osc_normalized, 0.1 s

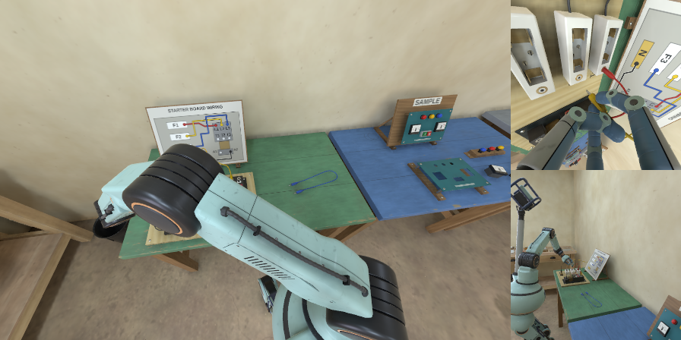R 478 354 115, 53 -47 -71, 55 -44 71, 18, tips 0 29 103, 11 2 143, -11 3 144. Base. Head -20 53. Camera 42 185 718, 56 -20 -80, -34 -94 0

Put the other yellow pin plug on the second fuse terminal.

[0.000, 0.000, 0.000, 0.000, 0.000, 0.000, 0.96, 0.000, 0.000, 0.000, 0.000, 0.000, 0.000, 0.000, 0.000, 0.000, 0.000, 0.000, 0.000, 0.000, 0.000]
